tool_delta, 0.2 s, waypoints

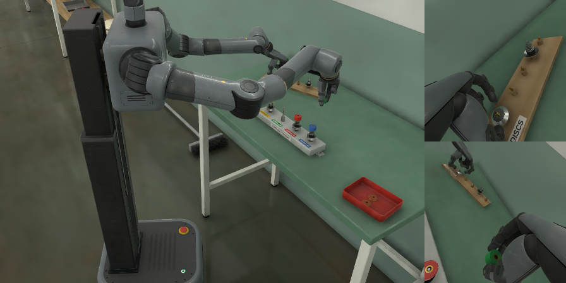R 395 788 1359, 0 100 0, 44 0 90, 19, tips 17 26 123, 25 62 125, 6 62 125, -14 43 56. L 304 920 1811, 4 100 -8, -95 1 -31, 24, tips 17 -18 108, 26 -74 109, 6 -44 75, -13 -40 66. Base. Camera 946, -1 58 81, 100 1 0

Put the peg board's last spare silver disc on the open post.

R500500500500500500485t501513497i499490497m500497499r500500500 L499500508500500500501t500500500i500499500m500500500r500500500 B500500500
